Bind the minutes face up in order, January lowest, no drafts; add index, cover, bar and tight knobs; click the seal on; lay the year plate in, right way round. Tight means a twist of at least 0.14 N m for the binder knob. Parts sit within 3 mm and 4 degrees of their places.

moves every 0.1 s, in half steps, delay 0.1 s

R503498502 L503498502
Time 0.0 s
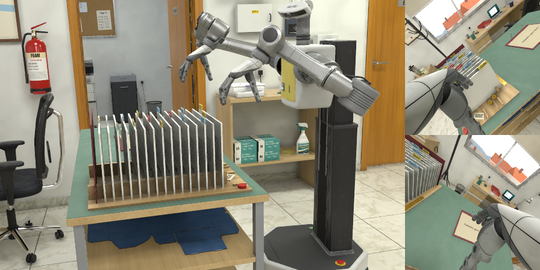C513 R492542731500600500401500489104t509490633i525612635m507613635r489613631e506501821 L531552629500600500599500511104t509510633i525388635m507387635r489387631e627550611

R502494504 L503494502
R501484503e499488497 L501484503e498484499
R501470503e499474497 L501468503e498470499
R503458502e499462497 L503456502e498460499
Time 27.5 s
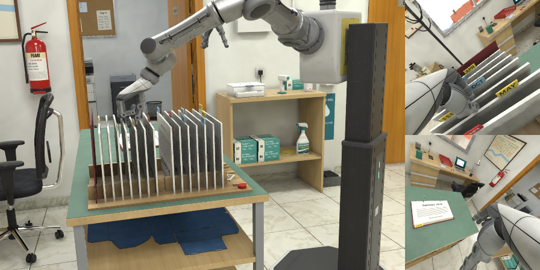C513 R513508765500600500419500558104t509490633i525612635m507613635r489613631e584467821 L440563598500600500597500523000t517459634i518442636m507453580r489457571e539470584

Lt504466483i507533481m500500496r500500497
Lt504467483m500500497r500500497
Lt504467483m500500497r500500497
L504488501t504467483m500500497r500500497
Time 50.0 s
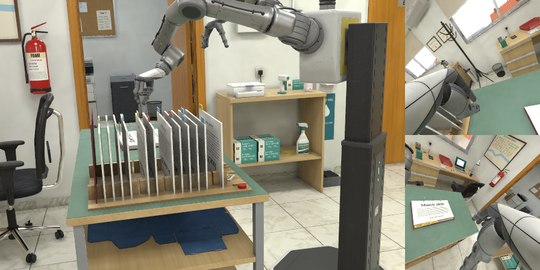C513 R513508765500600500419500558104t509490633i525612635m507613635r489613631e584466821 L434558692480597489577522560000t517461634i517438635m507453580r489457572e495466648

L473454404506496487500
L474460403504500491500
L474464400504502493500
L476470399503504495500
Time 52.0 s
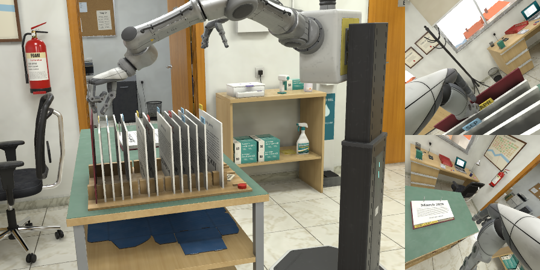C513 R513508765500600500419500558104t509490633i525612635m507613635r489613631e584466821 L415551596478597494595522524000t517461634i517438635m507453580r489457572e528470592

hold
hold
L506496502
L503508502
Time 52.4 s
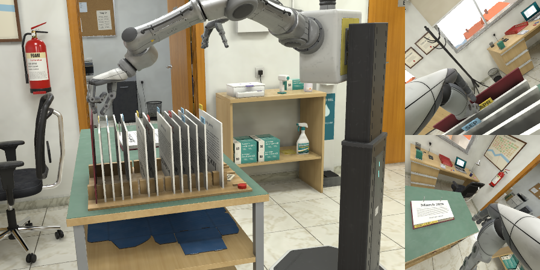C513 R513508765500600500419500558104t509490633i525612635m507613635r489613631e584466821 L415551596478597494595523523000t517461634i517438635m507453580r489457572e528470592

L501532503500502500500
L499544504
L501542503
L503532502
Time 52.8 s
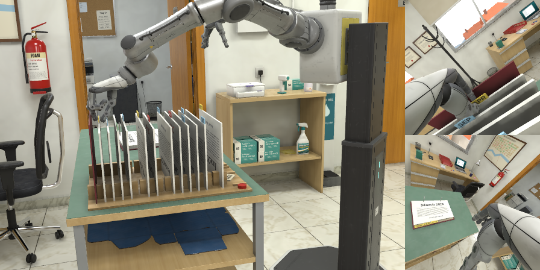C513 R513508765500600500419500558104t509490633i525612635m507613635r489613631e584466821 L415558597478597494595523523000t517461634i517438635m507453580r489457572e525471594

L504518501
L504506501t500497500i500502500
L506502502t500497500i500504500
L506502502t500497500
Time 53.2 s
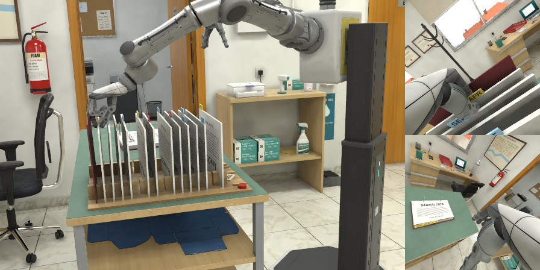C513 R513508765500600500419500558104t509490633i525612635m507613635r489613631e584466821 L414562597478597494595523523000t517459634i517438635m507453580r489457572e523472595

Lt500496498i501505498r500500499
Lt501483493i503518492m500500497r500500497
Lt503471486i506529485
Lt504467483i507532482m500500496r500500497
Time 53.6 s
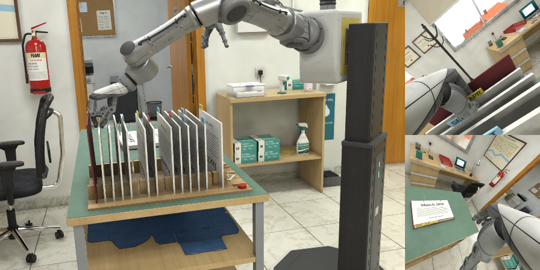C513 R513508765500600500419500558104t509490633i525612635m507613635r489613631e584466821 L415562597478597494595523523000t517456633i518441635m507453579r489456570e523472595

Lt504468484m500500497r500500497
L503478502t504469484m500500497r500500497
L503444502t504469484m500500497r500500497
L502418516t504469484m500500497r500500497
L500406539t504469484m500500497r500499497
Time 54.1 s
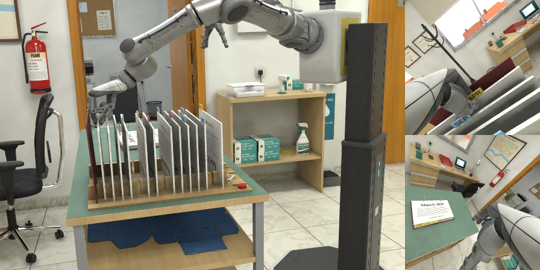C513 R513508765500600500419500558104t509490633i525612635m507613635r489613631e584466821 L414558597478597494595522523000t518455633i518441635m507453574r489456566e525471594

L492420569t504469484m500500497r500499497
L481456599t504469484m500500497
L475482616t504469484m500500497r500499498
L473488622t504469484m500499497
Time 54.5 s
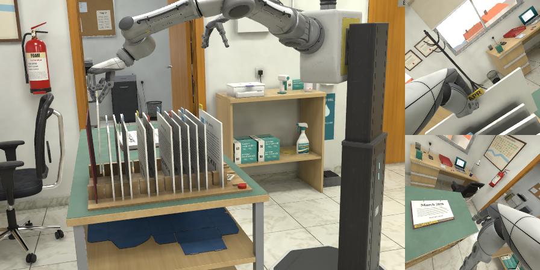C513 R514508765500600500419500558104t509490633i525612635m507613635r489613631e584466822 L412543610478597495595523523000t518455633i518441635m507452571r489455562e525469594

L475486619t503469484r500499499e444494561
L479484616t503469484r500499499
L479482616t503469484
L478486618t503469484
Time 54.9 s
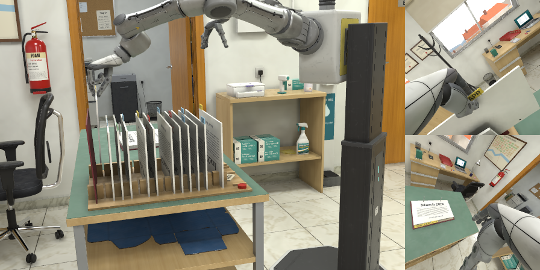C513 R513508765500600500419500558104t509490633i525612635m507613635r489613631e584466821 L405541635478597494595522523000t518455633i518441635m507451568r489454561e514468606

L477486620t503469484
L478486618t503469484
L487488619499500504500t503469484e455498588
L501490619499498509500t503469484e463494586
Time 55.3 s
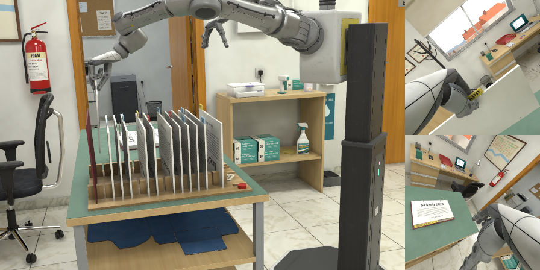C513 R513508765500600500419500558104t509490633i525612635m507613635r489613631e584466821 L399539661478598494595522523000t518455633i518441635m507451568r489454560e504468622

L517490618497498512500t503469484
L532496616495498518500t503469484
L541498617494498523500t503469484
L544500617493498522500t503469484
